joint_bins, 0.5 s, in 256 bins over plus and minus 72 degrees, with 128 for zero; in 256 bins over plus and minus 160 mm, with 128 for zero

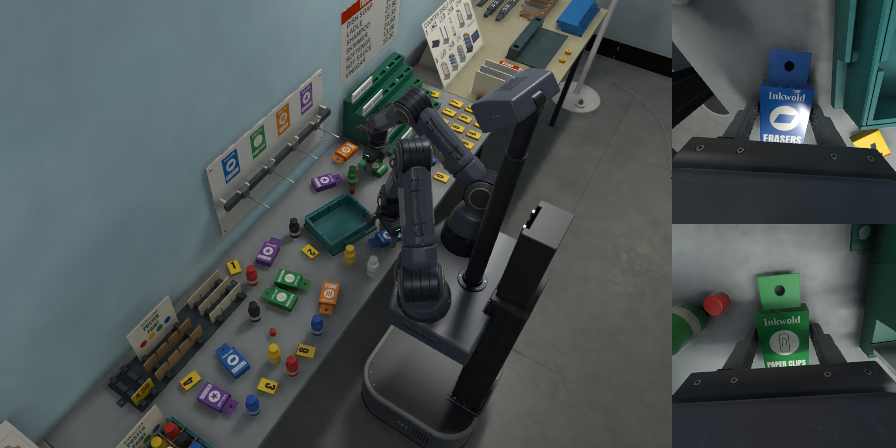R joints -9 58 -44 85 25 43 -30, 520 -339 14, 0 0 -100, -7 -100 0, 64. L joints -58 61 -16 111 1 24 107, 305 -71 14, 0 0 -100, 86 -51 0, 64. Torso joints 511. Base. Camera -203 1014 1533, 35 -53 -77, -83 -56 0

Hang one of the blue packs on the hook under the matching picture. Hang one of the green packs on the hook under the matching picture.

128 128 128 128 128 128 128 117 128 128 128 128 128 128 128 116 128 128 128 128
